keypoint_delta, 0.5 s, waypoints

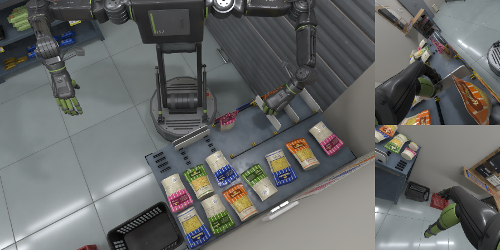R -485 925 508, 1 100 1, 20 1 -98, 96, tips 15 -12 123, 21 106 124, 4 106 125, -13 107 122, -28 104 102. L 316 1065 510, -1 99 -10, 89 6 45, 0, tips 15 -41 124, 24 -55 125, 6 -55 125, -10 -41 61, -21 -40 56. Base. Camera 1170, -4 92 39, 100 4 0

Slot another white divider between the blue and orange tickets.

R500500500t500500500i500500500m500500500r500500500l500500500 L499514507507498487507498488t500495499i500503500m500502500r500500500l500500500 B500500500
